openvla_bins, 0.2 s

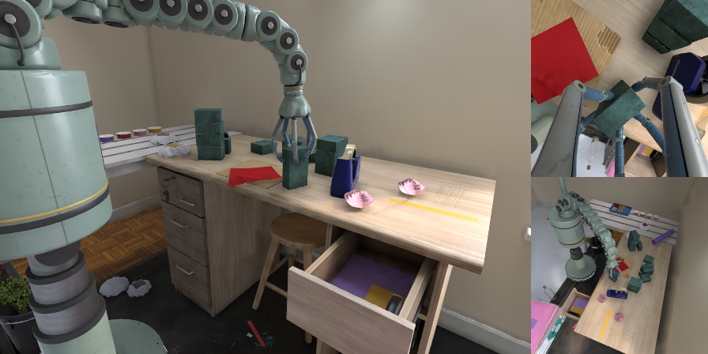R 100 -63 939, 8 92 39, 47 31 -83, 37, tips 0 -28 190, 43 -14 191, 12 17 190, -14 20 190, -44 -14 191. Camera 523, 0 -94 -34

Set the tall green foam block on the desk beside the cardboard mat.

128 126 127 128 128 128 30 128 127 129 128 128 128 128 128 128 128 128 128 128 128 128
